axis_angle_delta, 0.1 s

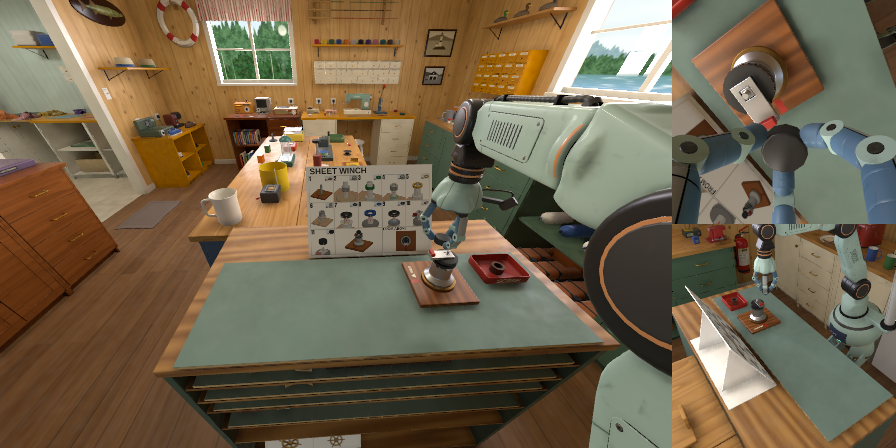R 478 -63 198, 0 0 -100, -49 87 0, 29, tips 0 -23 146, 20 11 146, -20 11 146. Base. Head -2 34. Camera 70 206 523, 82 -3 -57, -4 -100 0

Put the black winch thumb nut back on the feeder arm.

position: 1.5 -2.7 -0.1; rotation: 0.00 -0.05 1.00 7.0; gripper: 1.4; thumb: 0.0 1.0 -0.4; index: -1.2 -0.7 -0.6; middle: 1.2 -0.7 -0.6
base: 0.0 0.0 0.0
